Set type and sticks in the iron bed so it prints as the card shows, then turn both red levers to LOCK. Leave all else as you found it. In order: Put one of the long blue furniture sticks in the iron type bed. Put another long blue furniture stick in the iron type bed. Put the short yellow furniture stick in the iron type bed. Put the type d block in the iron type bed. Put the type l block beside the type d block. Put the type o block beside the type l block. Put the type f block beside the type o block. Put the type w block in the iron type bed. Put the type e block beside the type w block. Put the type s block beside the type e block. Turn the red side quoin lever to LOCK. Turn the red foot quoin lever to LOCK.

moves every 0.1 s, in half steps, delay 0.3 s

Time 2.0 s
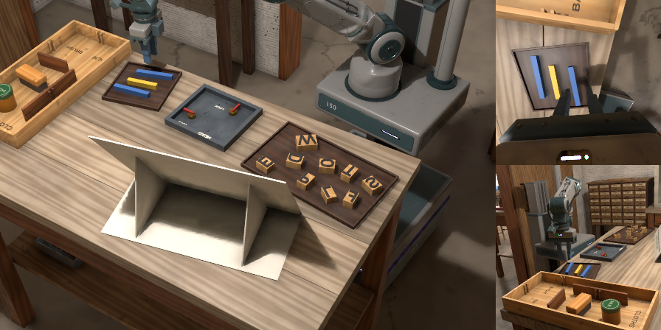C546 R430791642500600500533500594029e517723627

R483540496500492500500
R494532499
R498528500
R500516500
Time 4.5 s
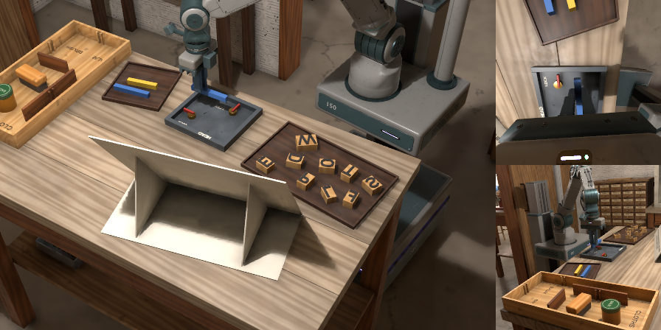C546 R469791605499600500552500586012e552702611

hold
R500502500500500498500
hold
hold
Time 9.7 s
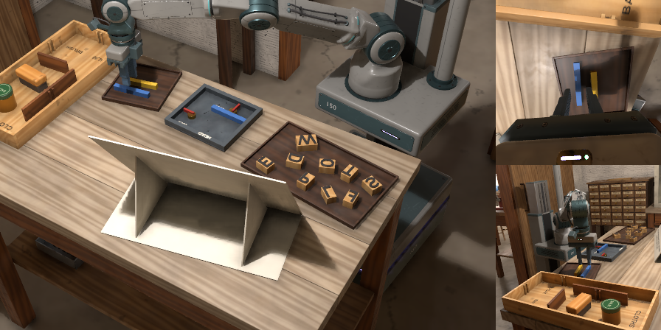C546 R418795622500600500536500593029e506741624

R500534500
R500518500
R500508500500500500471
hold
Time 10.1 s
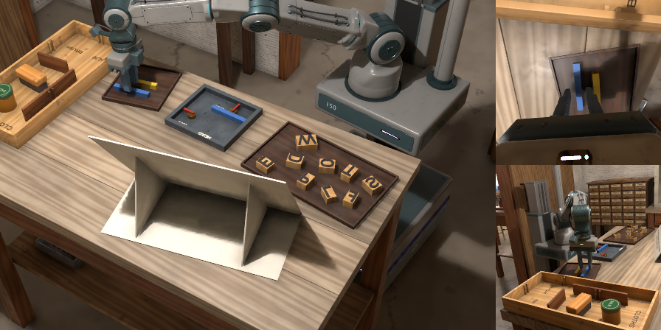C546 R418800622500600500538500592029e506741623

hold
hold
R500496500
R500478500
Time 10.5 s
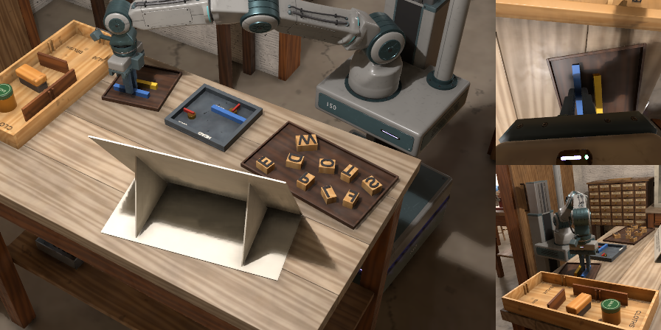C546 R418803622500600500538500592012e506742622

R505454497
R527440484500502500500
R553438468500506500500e553430461
R585448446500510500500e582406440
R606460437500510500500
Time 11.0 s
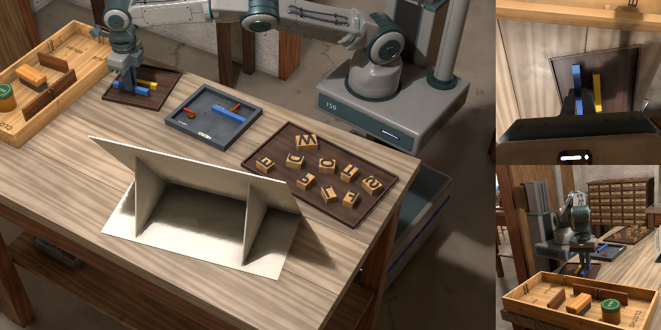C546 R418799622500600500538500592012e506741623

R618478430500510498500
R620492428502512499500
R618506428502512499500
R618514428500512498500
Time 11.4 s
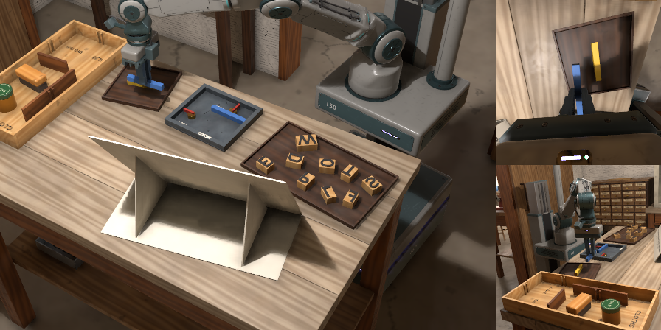C546 R432789612499600499543501590012e521724613

R618522430500512498500
R611532432500510500500
R594534442500508500500
R570530459500508500500e545488484
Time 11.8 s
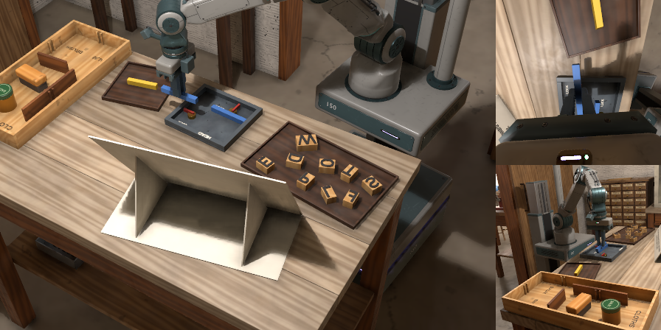C546 R456789598500600500550500586012e542709606

R536522478
R514514491
R500506500
hold
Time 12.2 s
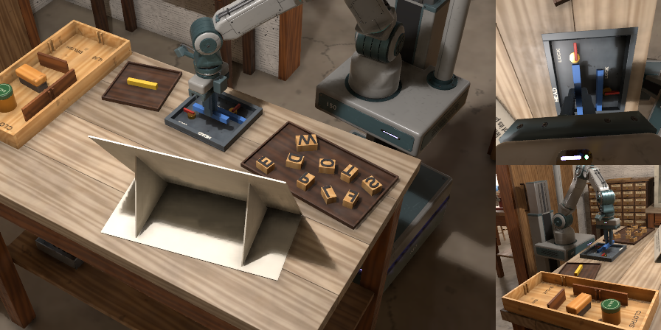C546 R475795586499600500556500583012e555704603

hold
hold
R500502500
R500508498500502500500
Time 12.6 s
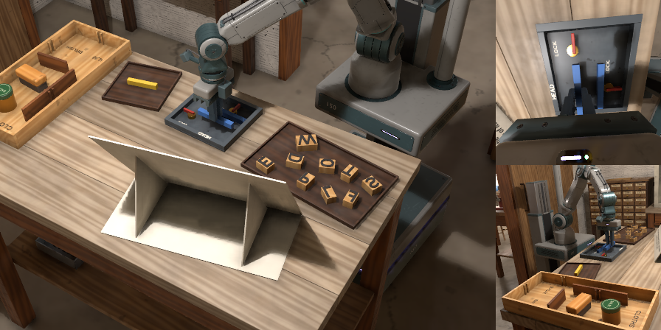C546 R477797585500600500557500582012e556704602

R500512498
R500512500
R500512500
R502510499
R503510497
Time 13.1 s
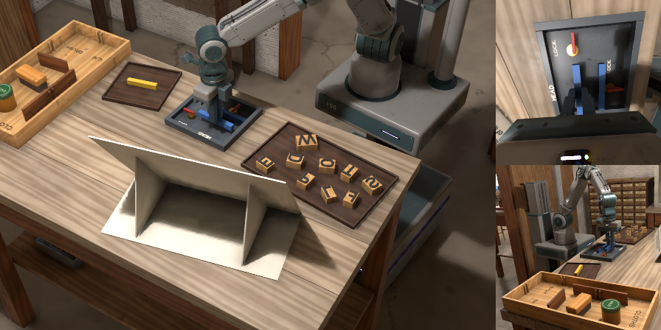C546 R477799585500600500557500582012e556704602

R505508497
R504510499
R502510499
R502508499
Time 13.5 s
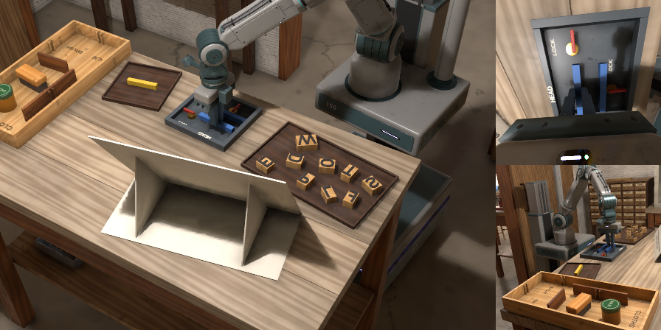C546 R477801585500600500557500582012e556705601

R500506500
R500504500
hold
hold
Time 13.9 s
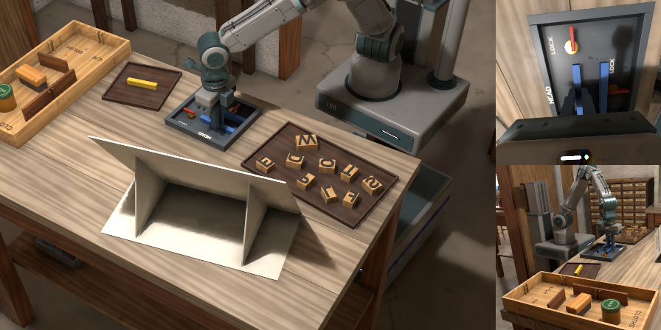C546 R478802584500600500557500582012e556705601

R500500500500500500500
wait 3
R500500500500500500510
R500500500500500500506
hold
hold
R500494500
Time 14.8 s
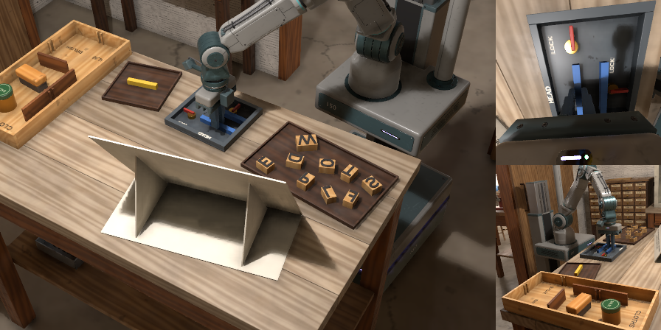C546 R478802584500600500557500582020e555705601

R500482500
R492466508
R471454526500496500500
R448450547500492500511
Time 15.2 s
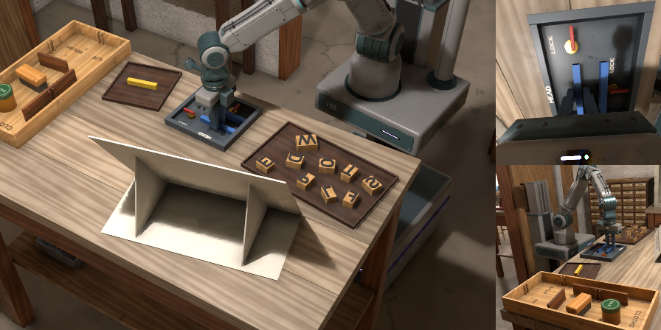C546 R478802584500600500557500582018e556705601

R427454565500488500500
R413464578500486500500
R406476584500486500500
R403486586500486500500
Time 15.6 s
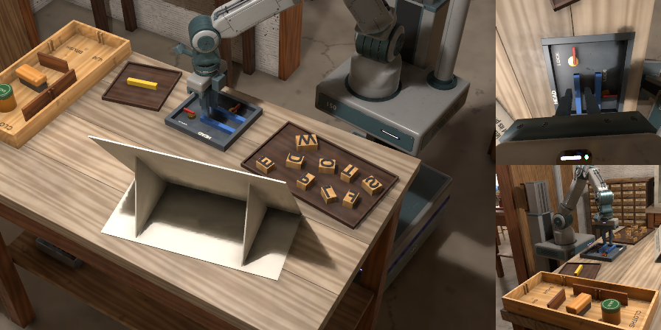C546 R471793591500600500554500584029e554704604

R405494586500486500500
R405504586500484500500
R408518585500486500500
R416530576500486500500
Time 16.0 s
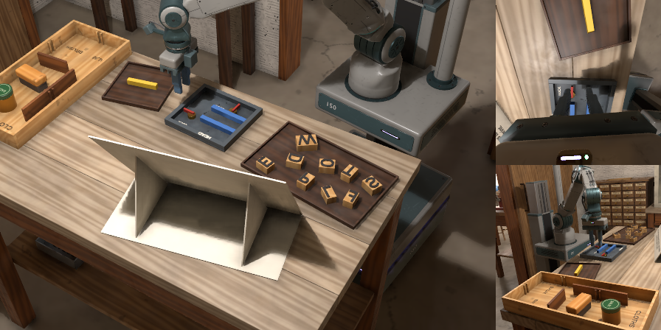C546 R453788607500600500546500589029e540709609

R432534560500490500500
R455526541500492502500
R479514520
hold
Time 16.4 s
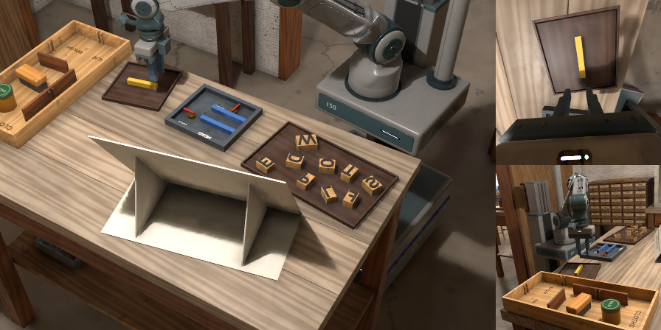C546 R435792623501600500537500593029e523719617

hold
hold
hold
R500520502500498500500
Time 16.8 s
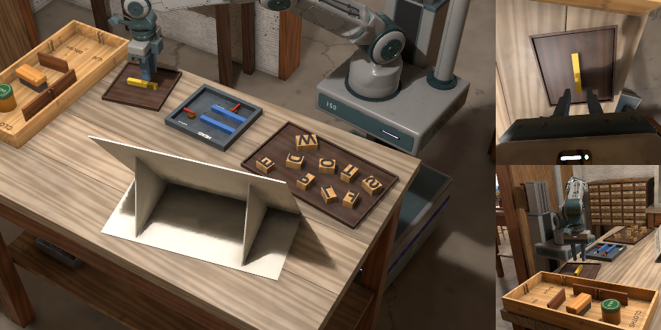C546 R431795627500600500535500594029e518724620

R498538501500496500500
R498544501e492516490
R500532500
R502518500
R500508500500500500471
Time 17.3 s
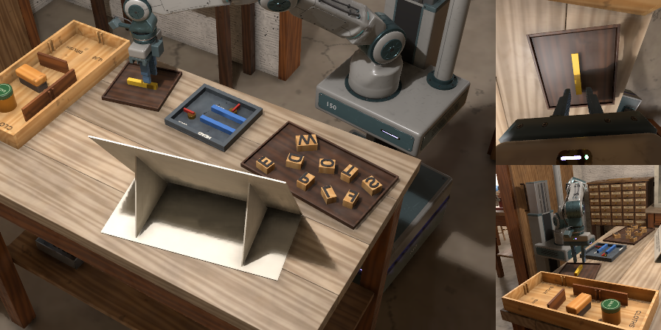C546 R431798627500600500533500594029e517725620

hold
hold
hold
R502496500
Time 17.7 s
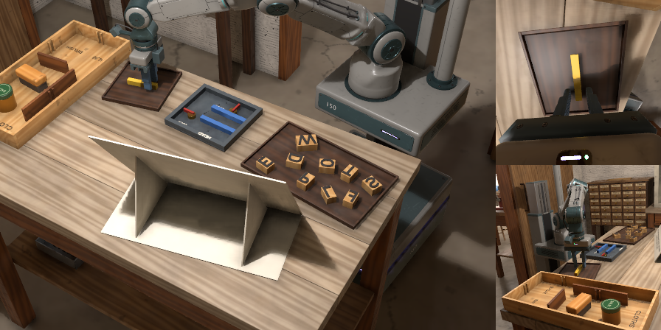C546 R431803627500600500533500594020e517726618

R502476500
R502454499500496500500
R518442486500480500500
R540444471500458500500
R566456450500434500500
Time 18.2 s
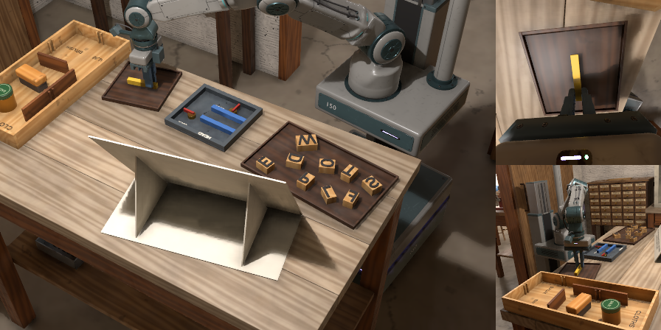C546 R431801627500600500533500594012e517726619

R585470438502418500500
R593490430502410500500
R598502427500408500500
R595518428500408498500
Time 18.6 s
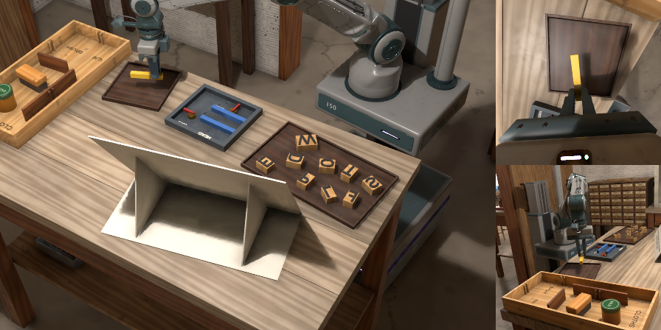C546 R438791622500600499508501600012e524717618

R590526433500412498500
R573530444500426498500
R553526459500444500500
R530520478500468500500
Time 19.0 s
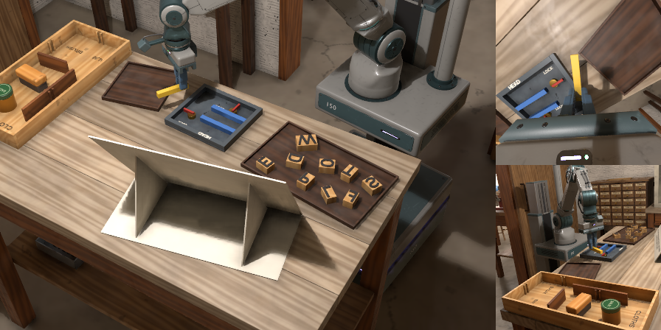C546 R456791608500600500447500585012e540705618

R512512493
R500506500
hold
R500500500
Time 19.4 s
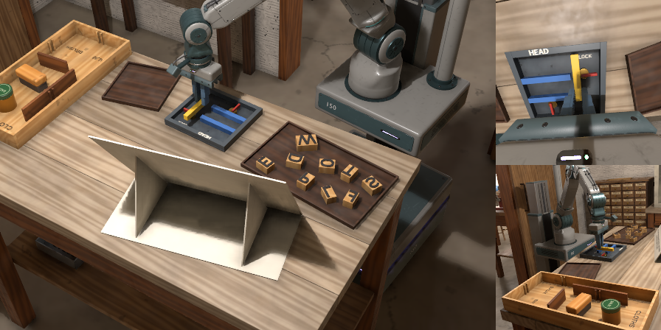C546 R468796599500600500418500557012e546701618

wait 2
R500502500
R500506500500504500500
R502512499
R502512499
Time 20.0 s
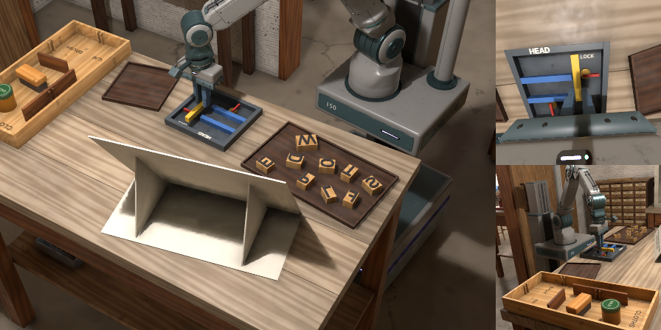C546 R468797599500600500417500556012e546702618

R502512499
R502510499
R501510496
R497510495
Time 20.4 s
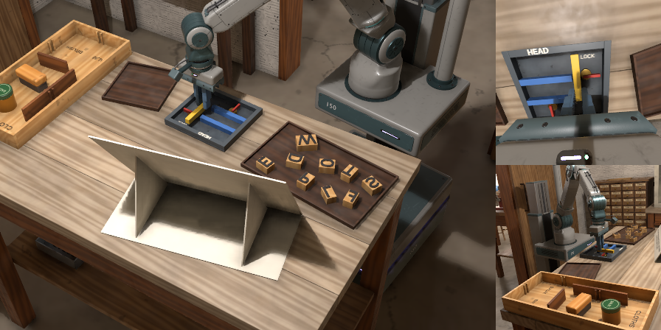C546 R468799599500600500418500558012e545702617

R495510497
R494508501
R496506501
R498506500
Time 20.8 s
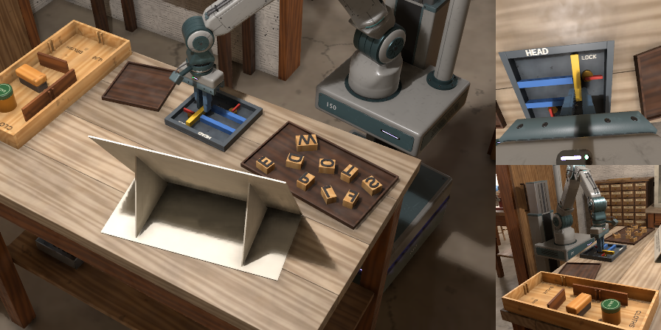C546 R468801598500600500418500558012e545703617

R498506500
hold
hold
R500502500500500500510
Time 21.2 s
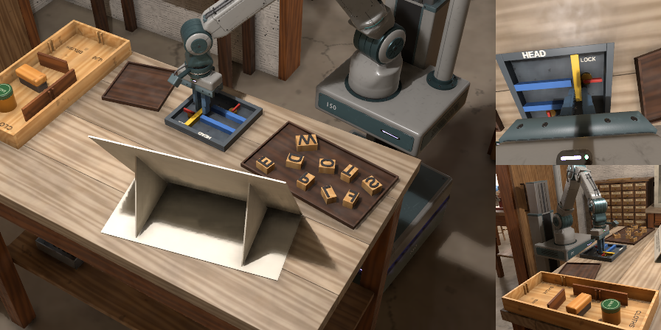C546 R468803598500600500418500558012e544703616

R500502500500500500506
hold
hold
R500492500
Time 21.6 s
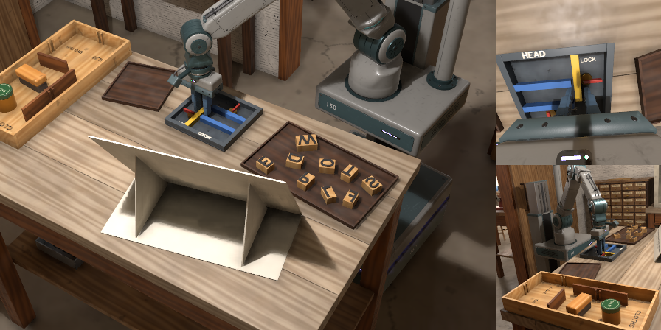C546 R468803598500600500418500558020e543704616

R500476500
R513460491500498500500
R533452473500496500500
R559452450500492500536
R579456435500488500500
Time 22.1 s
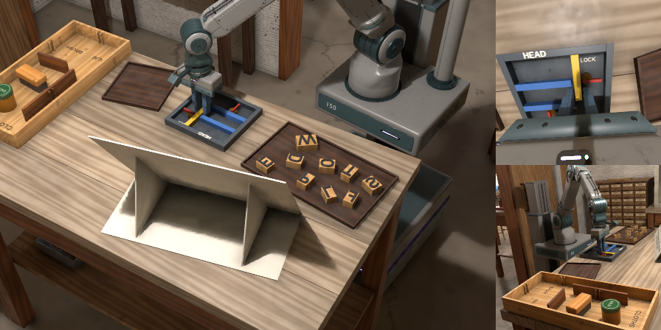C546 R467801598500600500418500558018e544703617

R592464425500486500500
R597472421500486500500
R598480419500486500500
R598484419500486500500
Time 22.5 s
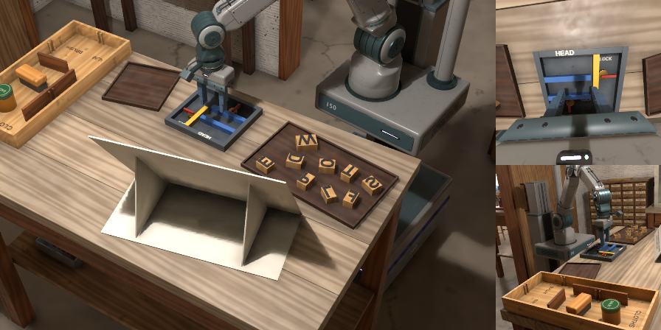C546 R478792590500600500415500553054e553698618

R599490421500486498500e545490492
R600496419500486498500
R598508419500486498500
R593520422500486500500
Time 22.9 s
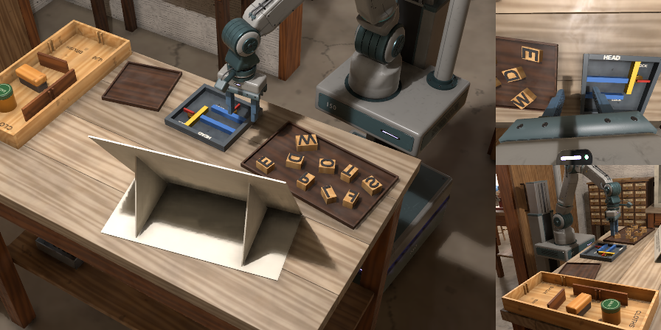C546 R497787574499600500411499545054e564694619

R582528433500488500500
R566530446498490500500
R543520465498492500500
R520510484
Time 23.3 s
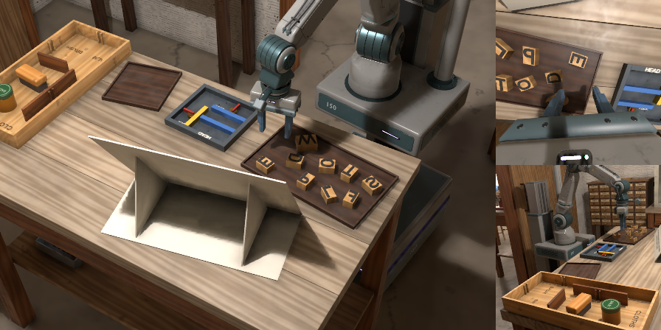C546 R516788558500600500407500536054e571693616

hold
hold
hold
hold
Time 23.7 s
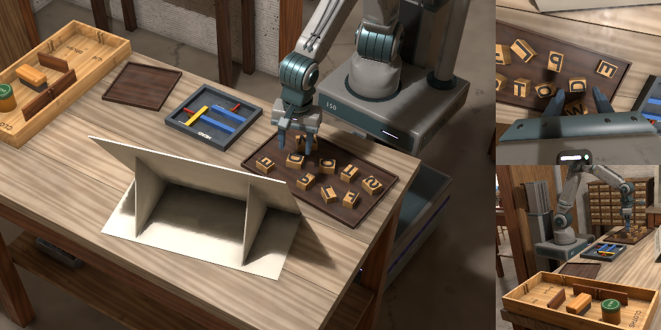C546 R526793550499600500405500531054e573694613

R498518500500504500500
R498536500500506500500
R498544500500506498500
R500534502
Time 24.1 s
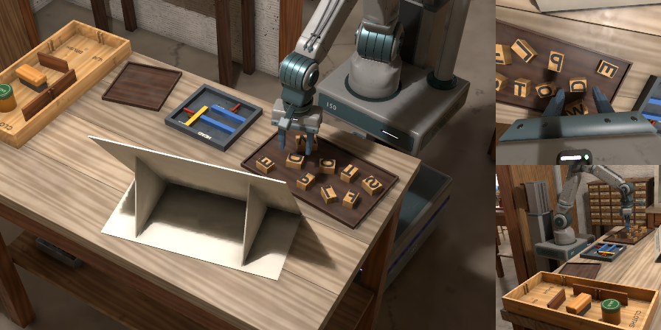C546 R526793550500600500405500531054e573694613

R500518502
R502506500500500502460
R502500500500500500460
R500500500500500500463
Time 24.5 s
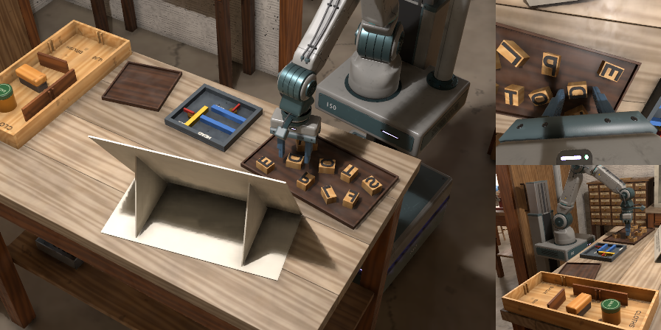C546 R526800550500600500406500534054e571696610

R498500500
R500496500
R500476500
R498454501500496500500
